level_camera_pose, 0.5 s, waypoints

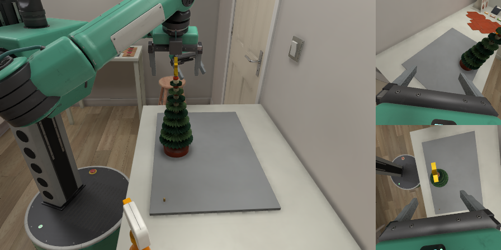R -30 239 650, -2 97 26, 100 0 7, 110. L 29 373 980, 45 64 -62, -80 -1 -59, 110. Base. Camera 591, 1 55 84, 100 -2 0
R492560413498597526600500507110 L507593495545564438420499441110 B500500500

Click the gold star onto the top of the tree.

R491561388498597525600500506110
